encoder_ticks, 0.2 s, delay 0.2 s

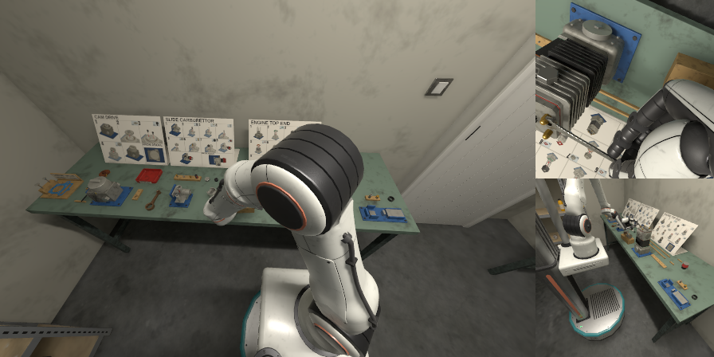R joints -53 20 129 -104 61 -55, 551 231 1032, 96 -27 8, 7 -3 -100, 0, tips 21 54 177, 33 74 179, 9 75 179, -14 61 80, -31 59 73. Torso joints 569. Base. Head 3 49. Camera 18 163 1632, 65 3 -76, 5 -100 0
1441,2270,3516,861,2740,1421,0,21,54,177,33,74,179,9,75,179,-14,61,80,-31,59,73,569,0,0,2048,2083,2611

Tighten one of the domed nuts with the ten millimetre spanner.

1450,2306,3452,926,2780,1373,0,22,64,174,32,70,177,9,69,177,-14,61,80,-30,59,73,569,0,0,2048,2085,2611
